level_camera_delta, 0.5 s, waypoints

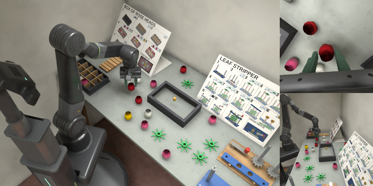R -52 1061 948, 0 100 0, -100 0 -1, 41. Base. Camera 1151, 0 77 64, 100 0 0

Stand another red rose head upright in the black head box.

R389478515500500500494
